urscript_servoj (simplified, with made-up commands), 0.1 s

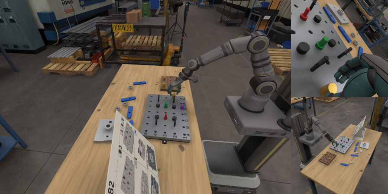R joints 6 22 -3 104 42 26 -60, 552 -20 66, 0 0 -100, 95 30 0, 31, tips 13 18 104, 17 61 105, 3 61 105. Torso joints 506. Base. Camera 656 762 633, 9 -79 -61, -99 -10 -1
servoj([0.1113, 0.3769, -0.0594, 1.8210, 0.7318, 0.4530, -1.0559])
rq_move(158)
set_thumb([0.013, 0.018, 0.104])
set_index([0.017, 0.061, 0.105])
set_middle([0.003, 0.061, 0.105])
set_torso([0.506])
set_base([0.000, 0.000, 0.0000])

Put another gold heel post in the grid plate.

servoj([0.0326, 0.2874, -0.1876, 1.8147, 0.5824, 0.4933, -0.7966])
set_thumb([0.013, 0.017, 0.104])
set_base([0.000, 0.000, -0.0002])
